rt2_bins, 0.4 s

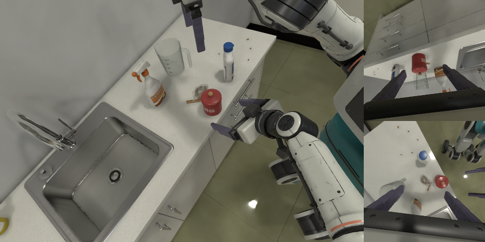R 406 -482 1125, 0 0 -100, 0 100 0, 128. L 382 -244 971, 31 -69 -65, 91 41 0, 115. Camera 501 81 1554, 5 -52 -85, -95 25 -21

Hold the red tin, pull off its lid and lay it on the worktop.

0 128 128 128 128 128 128 0 136 94 94 99 114 86 26
